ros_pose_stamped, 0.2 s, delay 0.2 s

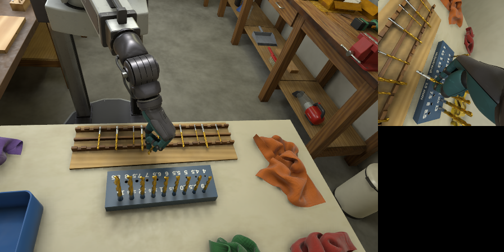R 606 193 904, 26 -38 -89, 44 86 -24, 0, tips 21 37 123, 21 56 121, 6 29 74, -9 26 81, -17 28 71. Base. Camera 988 141 1468, -61 24 -75, 19 97 15
pose: {position: {x: 0.6064, y: 0.1934, z: 0.9041}, orientation: {x: 0.205, y: 0.950, z: -0.164, w: 0.170}}
gripper: {position: 0.0000}
thumb: {thumb_x: 0.0212, thumb_y: 0.0375, thumb_z: 0.1229}
index: {index_x: 0.0209, index_y: 0.0562, index_z: 0.1214}
middle: {middle_x: 0.0056, middle_y: 0.0286, middle_z: 0.0744}
ring: {ring_x: -0.0085, ring_y: 0.0262, ring_z: 0.0807}
little: {little_x: -0.0168, little_y: 0.0282, little_z: 0.0710}
base: {forward: 0.0000, left: 0.0000, turn_left: 0.000}

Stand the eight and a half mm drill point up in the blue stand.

pose: {position: {x: 0.6360, y: 0.1587, z: 0.9205}, orientation: {x: 0.266, y: 0.893, z: -0.216, w: 0.291}}
thumb: {thumb_x: 0.0223, thumb_y: 0.0467, thumb_z: 0.1194}
index: {index_x: 0.0204, index_y: 0.0489, index_z: 0.1196}
middle: {middle_x: 0.0056, middle_y: 0.0286, middle_z: 0.0742}
ring: {ring_x: -0.0086, ring_y: 0.0259, ring_z: 0.0805}
little: {little_x: -0.0165, little_y: 0.0283, little_z: 0.0715}
base: {forward: -0.0001, left: 0.0001, turn_left: 0.000}
